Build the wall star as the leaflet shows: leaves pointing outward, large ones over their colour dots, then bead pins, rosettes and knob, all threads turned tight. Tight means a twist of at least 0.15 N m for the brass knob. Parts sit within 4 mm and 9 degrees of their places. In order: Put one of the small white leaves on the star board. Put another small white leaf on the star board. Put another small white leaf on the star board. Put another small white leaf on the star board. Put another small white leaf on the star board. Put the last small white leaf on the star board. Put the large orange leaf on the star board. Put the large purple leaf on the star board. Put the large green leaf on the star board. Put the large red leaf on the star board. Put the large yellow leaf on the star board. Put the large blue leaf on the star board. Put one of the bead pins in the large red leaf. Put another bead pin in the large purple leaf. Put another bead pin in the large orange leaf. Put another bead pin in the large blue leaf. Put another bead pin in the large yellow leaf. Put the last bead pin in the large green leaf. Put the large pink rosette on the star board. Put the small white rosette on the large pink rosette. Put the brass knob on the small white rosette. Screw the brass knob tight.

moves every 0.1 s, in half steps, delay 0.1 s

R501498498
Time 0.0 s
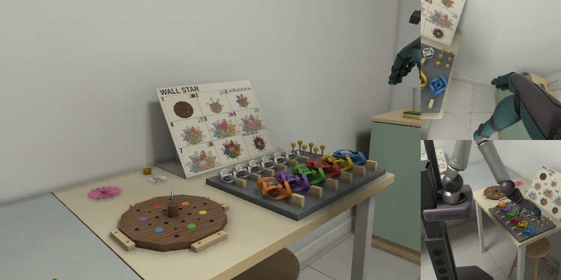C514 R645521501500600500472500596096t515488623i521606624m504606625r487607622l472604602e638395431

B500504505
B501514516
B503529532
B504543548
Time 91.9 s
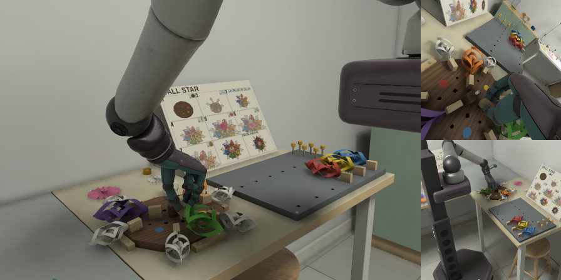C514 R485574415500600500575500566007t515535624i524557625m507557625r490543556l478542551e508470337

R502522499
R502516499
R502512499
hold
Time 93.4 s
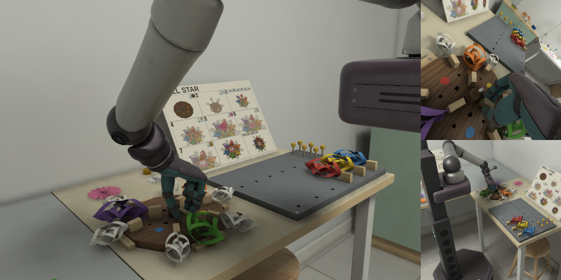C514 R485577415500600500575500566016t515530624i524562625m507561625r490543556l478541551e508472338

R509422503500494500500r500498504l501498504e515450479
R529416514500478500500r500500506l501499504
R554428526500456500500l501499504
R588454543501428502500
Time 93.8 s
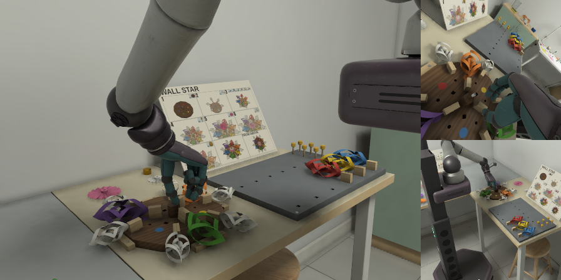C514 R486568415500600500573500568024t515527624i524566625m507567625r490540562l479539556e510466335

R612474554501406502500r500500502
R627488560500396500500
R631494561502394499500l500500501
R631496561504396499500
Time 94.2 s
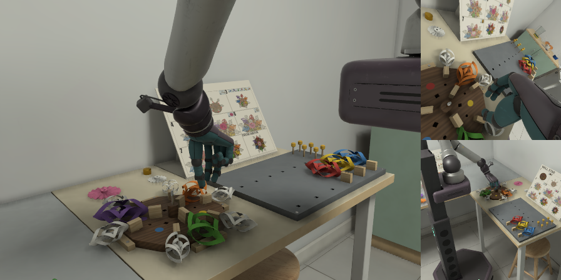C514 R500562423499600499538501592024t515527624i524566625m507567625r490540566l479539559e513451334

R629496560504396499500
R626496558502392501500
R629496560501386502500e495486771
R635498560499380502500e506534772
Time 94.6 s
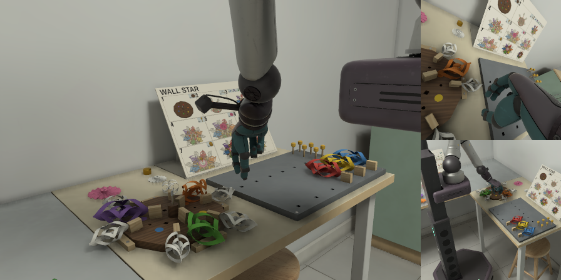C514 R520562433502600501484499599025t515527624i524566625m507567625r490540566l479539560e510435364

R642500558497376503500e520576761
R649502558495374504500e539604749
R655502558492374502500e568608734
R660500561494374502500e586606710
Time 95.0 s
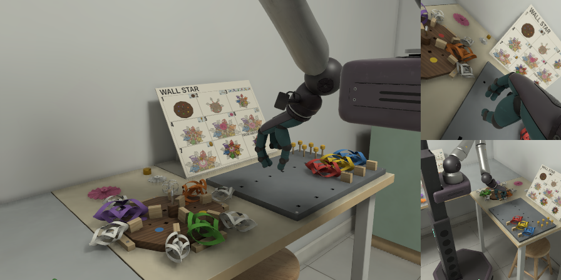C514 R540562444502600503427499569025t515527624i524566625m507567625r490540566l479539560e511443403

R663500564494374500500e598604680
R664500566496372499500e599606648
R662500568496372499500
R658502568496376499500e605572606
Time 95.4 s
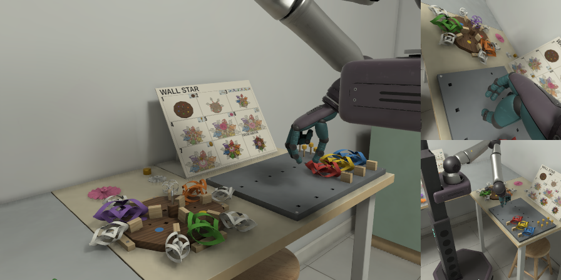C514 R562562454500600502400500509025t515527624i524566625m507567625r490540566l479539560e524458432

R642516562498388499500e599558585
R618530552498406499500e582554563
R582538536499434498500e552554543
R548534521499462498500e530544522
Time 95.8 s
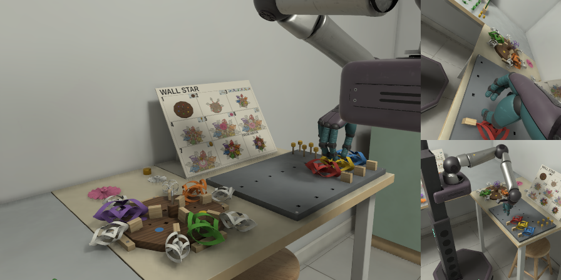C514 R585564464500600500414500449025t515527624i524566625m507567625r490540566l479539560e539469447

R521524508500482500500
hold
R504506499
hold
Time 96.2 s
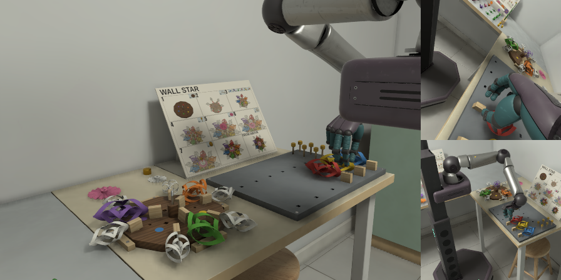C514 R591569466500600499424499435025t515527624i524566625m507567625r490540566l479539560e543475450

hold
R501502498
R499506498
R499518498
R499530498t500503500i500497500m500495500
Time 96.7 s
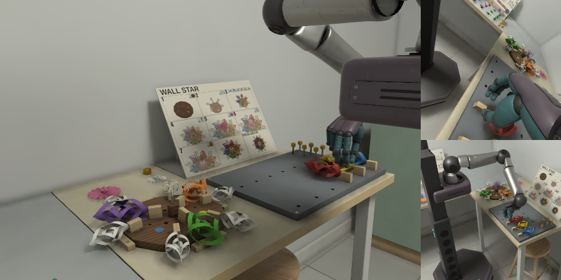C514 R591569466500600500424500435025t515527624i524566625m507567625r490540566l479539560e543475450

R501540498
R501542498t500503500i500497500m500495500
R500534500t499503501i500497501m500495500
R500522500i500497500m500495500
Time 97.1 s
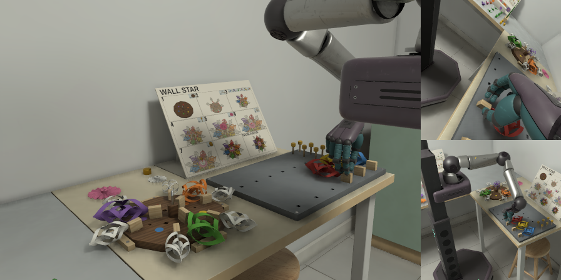C514 R591575466500600500424500435017t516530624i524563625m507561625r490540566l479539560e544478450

R501512498t500503500i500496500m500495500
Rt500506500i500494500m500495500
Rm500499500
Rt500500499i500495500
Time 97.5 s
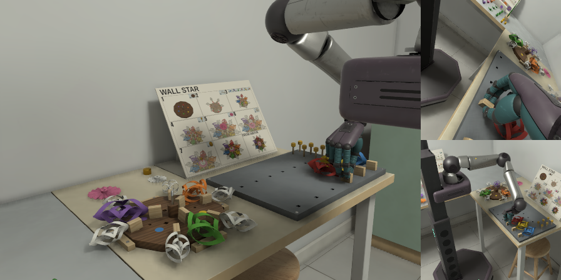C514 R591577466500600500424500435009t515533625i524558626m507557626r490540566l479539560e545480450

Rt501505498i499498499m499496498
Rt501511496i499496498m499493497r500500498l500501498
R500492500t502517495i498495497m499492496r500500497l501500497
R500478500i499494498l501501497
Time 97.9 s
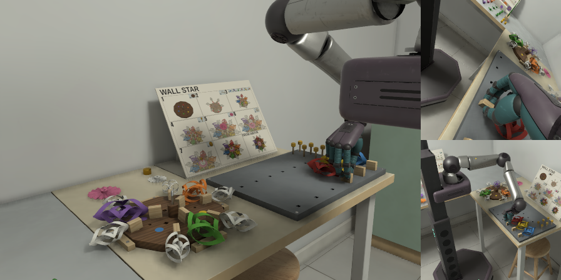C514 R591577466500600500424500435008t515534624i524557625m506556625r490540565l478539559e545480450

R500448500r500500497l501501497
R497418497i499493498m500492497r500500497
R485400492t501514495r500500497l500500498
R462398486r500500497l500500498e464404471
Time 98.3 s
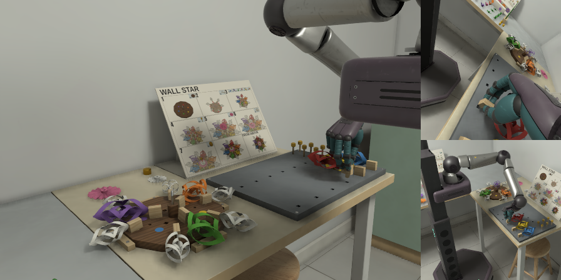C514 R590569466500600500424500435007t515535624i524557626m507556626r490540561l479540555e544476450

R427422474e447410455
R393448463500500500500r500501497l500501498
R365474455
R350488451
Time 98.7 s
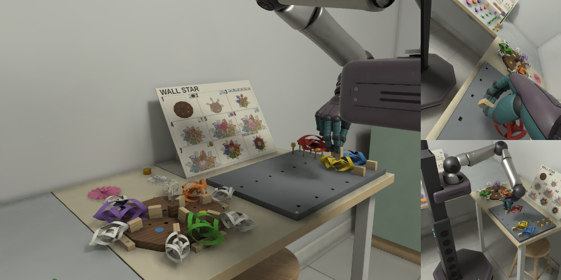C514 R579558463500600500424500435007t515535624i524557626m507556626r490541558l479541553e537463444

R345496448t501514496r500501498l500501498
R342498447e417464397
R342500447e425468395
R342498447e432470393
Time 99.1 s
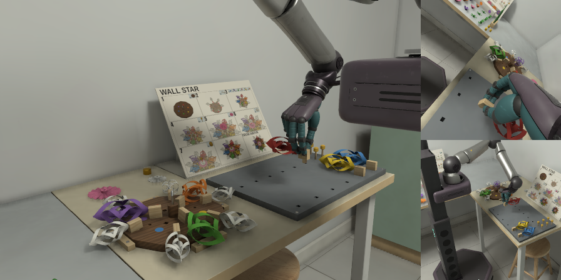C514 R552557455500600500424500435007t515534624i524557625m507556626r490542556l478542551e520454426

R342498447e443470394
R342498447e453470397
R342498447e459474399
R342498447501502502500e464478402
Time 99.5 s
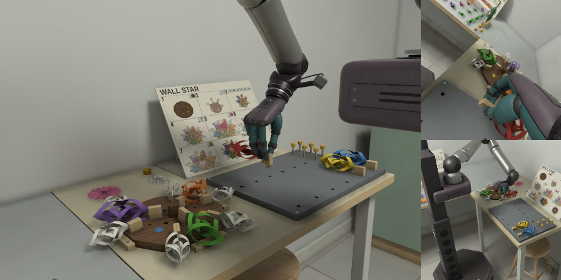C514 R527557447500600500424500435007t515534624i524557625m507556626r490542556l478542551e512450410

R342498447
R343498449
R343498449
R343498449
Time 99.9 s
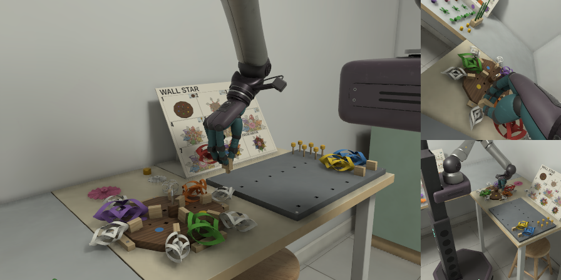C514 R503557439500600500424500436007t515534624i524557625m507556626r490542556l478542551e507447396

R345500448
R353506450e483516444
R377526458
R407548469
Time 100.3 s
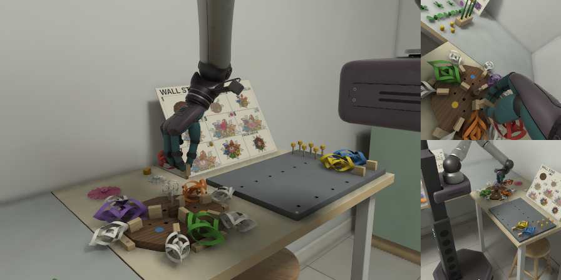C514 R482558432500600500424500436007t515534624i524557625m507556626r490542556l478542551e506447389

R444568481
R472578490
R491568497
R499548498
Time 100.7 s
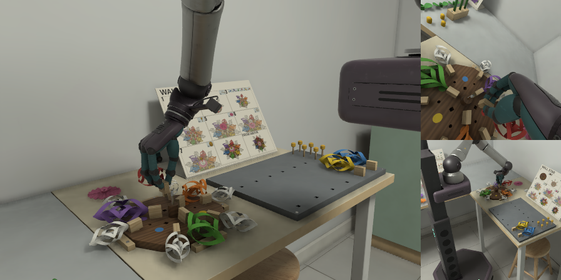C514 R472569429500600500424500436007t515534624i524557625m507556626r490542556l478542551e503457388

R502526501
hold
hold
hold
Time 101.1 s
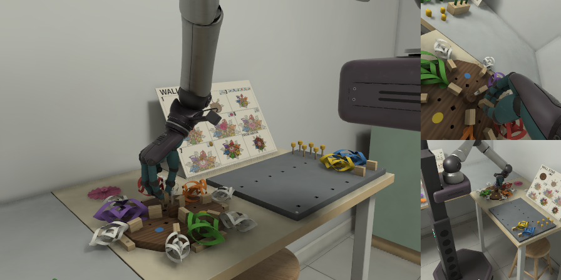C514 R472572429500600500423500436007t515534624i524557625m507556626r490542556l478542551e503459389

hold
R502498499500498500500
R502498499500496500500
R500498500500494500500
R500498500500494500500
hold
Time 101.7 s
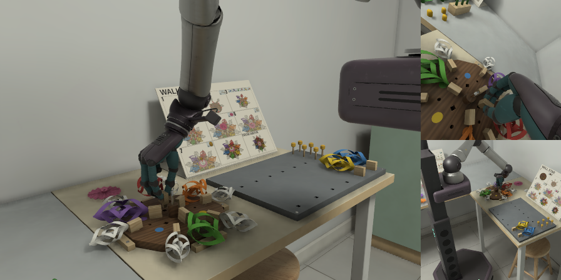C514 R471573429500600500425500434007t515534624i524557625m507556626r490542556l478542551e502460389

R502500499
hold
hold
R502502499
R502506499
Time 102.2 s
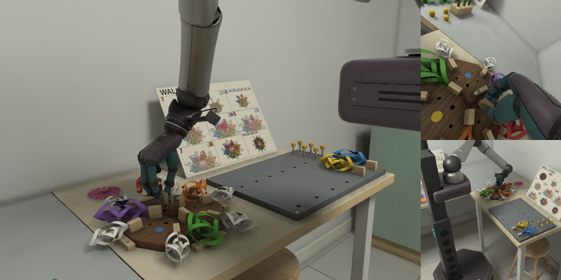C514 R471573429500600500426500433007t515534624i524557625m507556626r490542556l478542551e502460389

R502512499
R502518499
R504520499
R504520499m499491495r499501500
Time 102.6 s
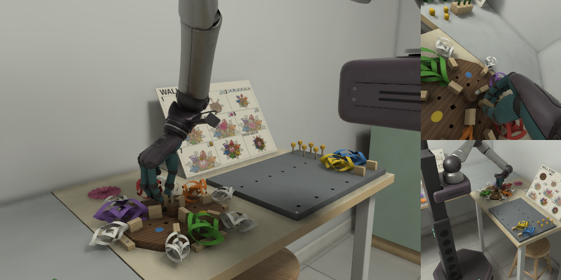C514 R471574429500600500426500433007t515534624i524557625m507556626r490542556l478542551e502461389

R504516499
R502510501
hold
hold
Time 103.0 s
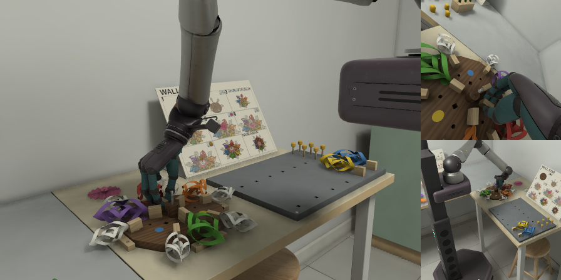C514 R471577429500600500426500433007t515534624i524557625m507556625r490543556l478542551e502463390

hold
Rt500507498i499497499m499496498
Rt499500500i499500500m500499500
R502498499t500498500i500502500m500502500
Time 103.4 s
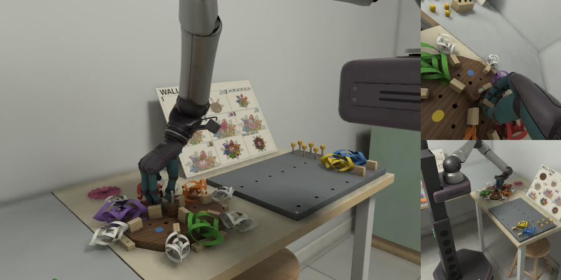C514 R471577429500600500426500433008t515534625i524557626m507556625r490543556l478542551e502463390

Rt500496500i500504500m500504500
R502488499t500492500i500509500m500511500r500499502l500499501
R502472499r500499504l501498505
R504442501t500497500i500505500m500506500l500499504e504464484
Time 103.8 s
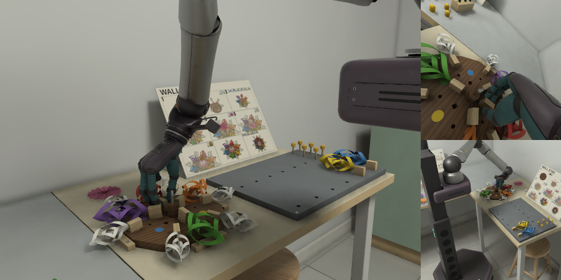C514 R471577429500600500426500433021t515528625i524564626m507564626r490542557l478541551e502463390

R514418504t500501500i500501500r500499506l501498504e507448481
R537416512m499499500l500499504
R568430524r500499505l501499504
R608456539r500500502
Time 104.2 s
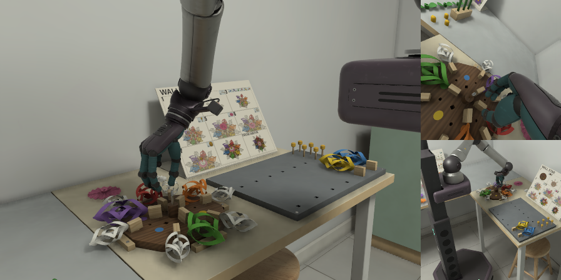C514 R475565430500600500426500433024t515527625i524566626m506566626r490541564l478539558e504454388

R638476550r500500502
R657490557l500500501e516492562
R664496559e517506572
R668498560e520514580
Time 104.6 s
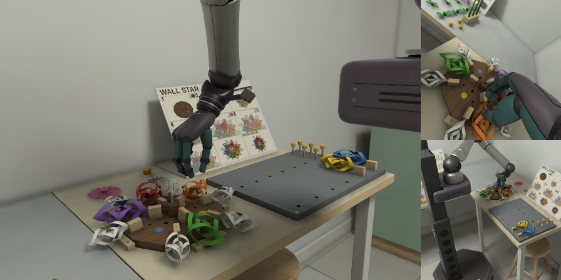C514 R494562438500600500426500433024t515527625i524566626m506566626r490541566l479539559e506451393

R668498560e524520587
R670500560499502498500
R668500560
R668500560
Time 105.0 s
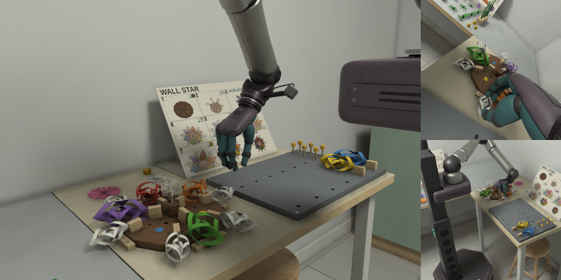C514 R519562447500600500425500433024t515527625i524566626m506566626r490541566l478539560e509453406

R668498560
R670498560e562540609
R670498560
R670500560
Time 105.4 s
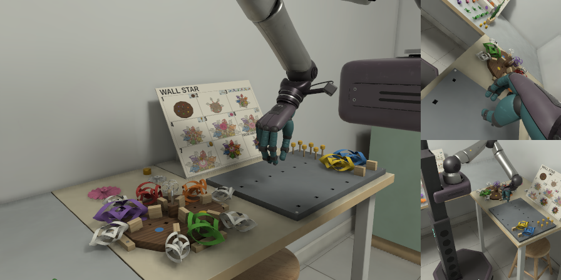C514 R545562457500600500425500434024t515527625i524566626m506566626r490541566l478539560e517457423

R668500560500502500500
R670500560
R668500560e608542595
R670500560e614542587
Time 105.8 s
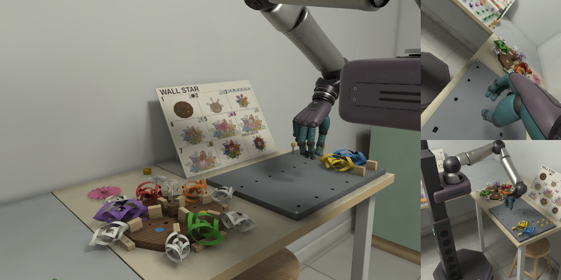C514 R574562467500600500424500434024t515527625i524566626m506566626r490541566l478539560e534464443

R665502557e620544579
R651514551e619548569
R628530543
R588538530500502500500
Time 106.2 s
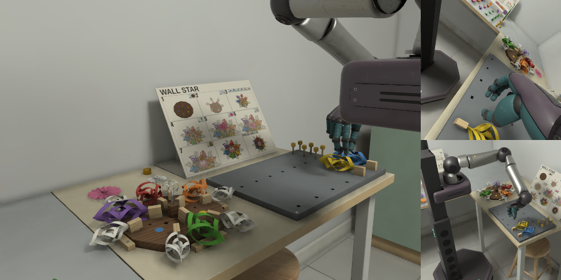C514 R595563475500600500424500435024t515527625i524566626m506566626r490541566l478539560e548470452

R553538517
hold
R509512502
hold
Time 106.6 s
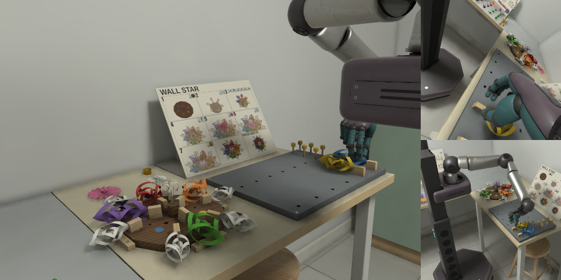C514 R604568478499600499424499435024t515527625i524566626m506566626r490541566l478539560e559476457

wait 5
R499500496
hold
hold
hold
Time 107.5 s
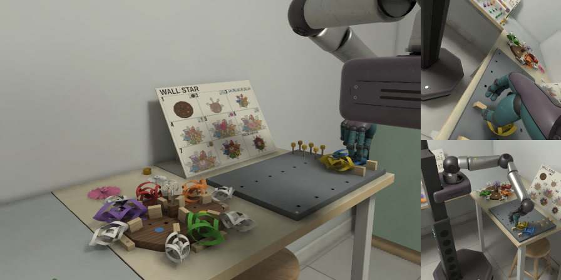C514 R604569478500600500424500435024t515527625i524566626m506566626r490541566l478539560e559476457

hold
R501500498
R501506498
R501518498
R499530498t500506500i500494500m500494500
R499538498
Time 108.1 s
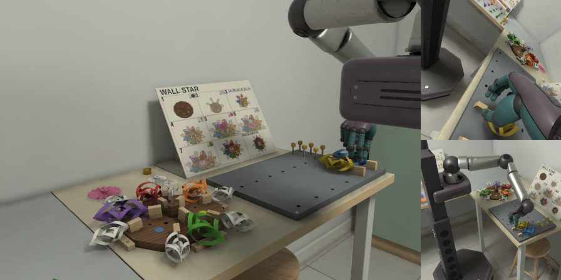C514 R604570478500600500424500435024t515527625i524566626m506566626r490541566l478539560e559477457

R499540498t500506500i500494500m500494500
R501534498t500506500i500494500m500494500
R501524498t500506500i500494500m500494500
Rt500501500m500499500
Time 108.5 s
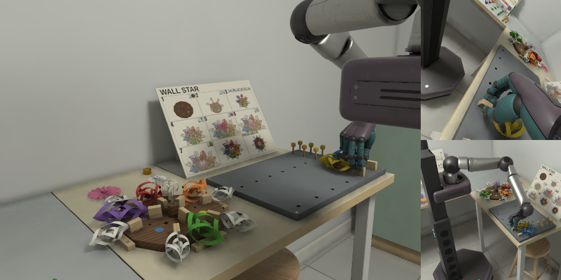C514 R604577478500600500424500435009t515534625i524558626m506558626r490541566l478539560e561481457

Rt501507497i499497498m500498498r500500499
Rt501513495i499496497m500495496r500500497l501501498
Rt502517494i499494497m500493496
Rr500500497l501501497
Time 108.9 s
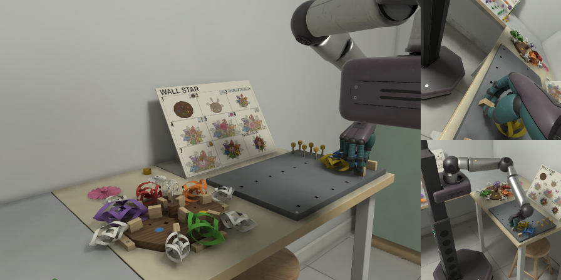C514 R604577478500600500424500435007t515535624i524558625m507558625r490541564l479539558e561481457

R499496498t501514495r500500497
R499490498i498493498l500500498
R499476498r500500497l500500498
R499446498
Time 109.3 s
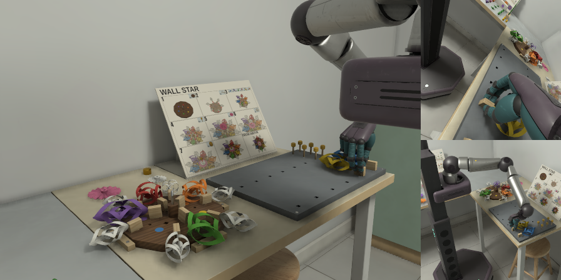C514 R604577478500600500424500435007t515536624i524558625m507558625r490541561l479540556e561481457

R497414497t502514495r500501497l500501498
R482398489500510500500
R460398479500520500500r500501497l500501498e456412480
R424424462500540500500e445402469
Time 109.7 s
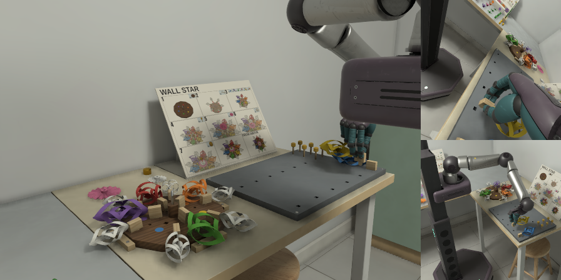C514 R603565477500600500423500437007t515536624i524558626m507558625r490541558l478541553e558474457

R390452447500556500500i499492497r500501498l500501498e428404455
R365476434500570500500
R351490428498576501500
R348496424498578501500
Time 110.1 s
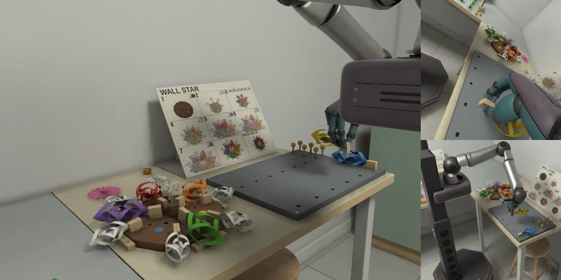C514 R587557470500600501408501462007t515536624i524557625m507558625r490542556l478542551e548460451

R345498423498580501500
R347498423500580500500e406428395
R345498423501580502500e408428381
R348498424501580502500e415428369
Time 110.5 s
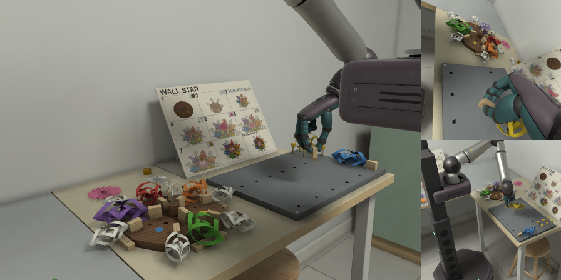C514 R563557459500600500400500503007t515536624i524557625m507558625r490542556l478542551e534448437

R348498424501580502500e422426352
R348498424500582500500e432426337
R350498424500582500500e442430321
R350498424500582500500e455436309
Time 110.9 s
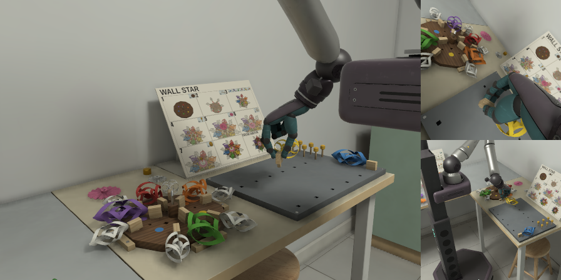C514 R538557448500600500411500545007t515536624i524557625m507558625r490542556l478542551e521437416

R350498424500580500500e469448300
R347498423500580500500e479464291
R347498423501580502500
R347500423501580502500
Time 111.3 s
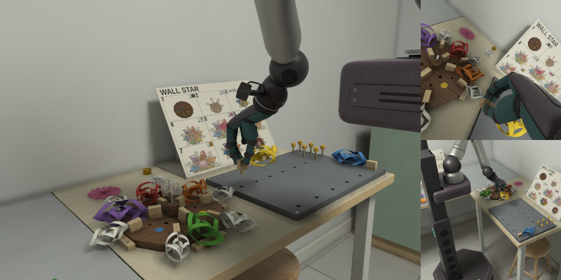C514 R515557438501600500437500578007t515536624i524557625m507558625r490542556l478542551e515428387

R352506423501578502500
R371524430499566502500
R397544443499550502500
R433568464501532502500
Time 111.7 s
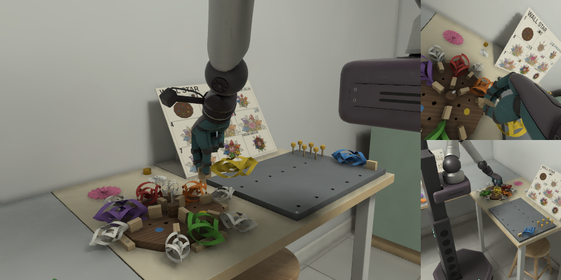C514 R494559427500600500473500596007t515536624i524557625m507558625r490542556l478542551e513433355

R466580483
R486570494
R498550499
R500528500500500500500
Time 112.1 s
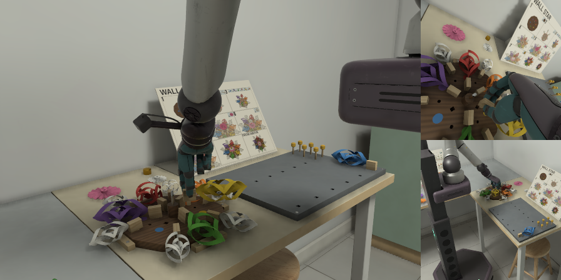C514 R487570423500600500483500599007t515536624i524557625m507558625r490542556l478542551e510449344

hold
hold
hold
hold
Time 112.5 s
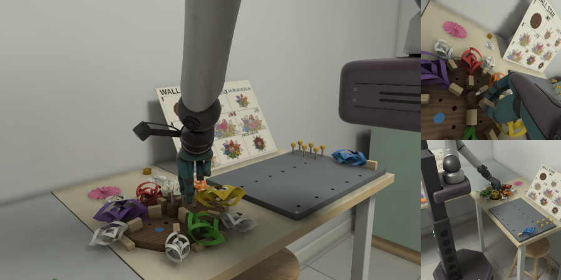C514 R487573423500600500483500599007t515536624i524557625m507558625r490542556l478542551e509452344

hold
hold
R504498501
hold
hold
R502498501
R502498501
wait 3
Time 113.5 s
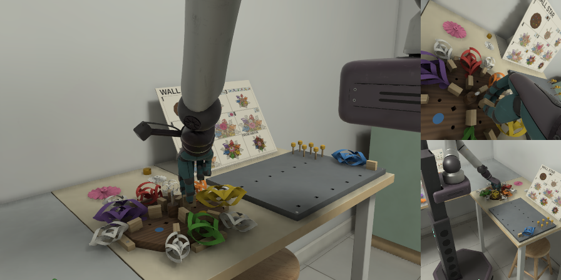C514 R487573424500600500483500599007t515536624i524557625m507558625r490542556l478542551e508452344

R504498501
hold
R505500503
R502504501
R502508501t503514495r500501500
R502514499
